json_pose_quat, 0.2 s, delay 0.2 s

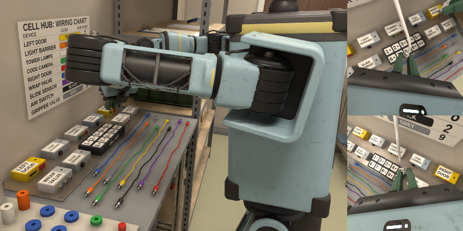R 623 -165 185, 40 47 -79, 77 -64 0, 12. L 518 7 180, 54 -29 -79, -49 -87 -1, 12. Base. Camera -64 846 546, 35 -86 -36, -91 -40 6
{"right": {"position": [0.623, -0.165, 0.185], "rotation": [0.137, -0.855, -0.403, -0.296], "gripper": 0.012}, "left": {"position": [0.518, 0.007, 0.180], "rotation": [0.078, 0.914, -0.240, 0.316], "gripper": 0.012}, "base": [0.000, 0.000, 0.000]}

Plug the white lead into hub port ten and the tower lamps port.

{"right": {"position": [0.679, -0.078, 0.159], "rotation": [0.143, -0.854, -0.395, -0.308], "gripper": 0.000}, "left": {"position": [0.566, -0.095, 0.155], "rotation": [0.085, 0.911, -0.232, 0.330], "gripper": 0.000}}
